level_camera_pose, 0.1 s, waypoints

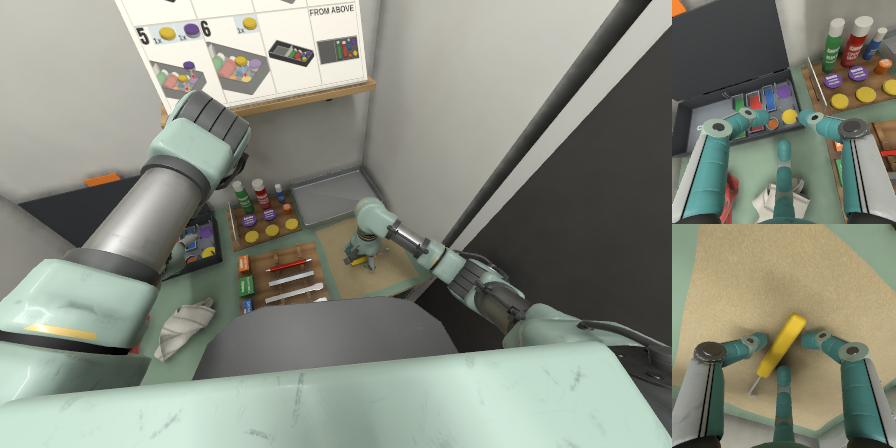R 91 713 360, 0 100 0, -36 0 93, 45, tips 0 -31 147, 27 15 146, -26 15 146. L -402 517 298, -27 65 71, 85 -20 49, 39, tips 0 28 147, 24 -14 146, -24 -14 146. Base. Head -5 55. Camera 1532, 0 82 57, 100 0 0
R523678340500600500464500593045t500500500i500500500m500500500 L400629325473565571585480549039t500500500i500500500m500500500 B500500500 E500500

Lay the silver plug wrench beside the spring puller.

R523678340500600500463500593048t500499500i501501500m498501500 L400629325474565571585480549040 E496499
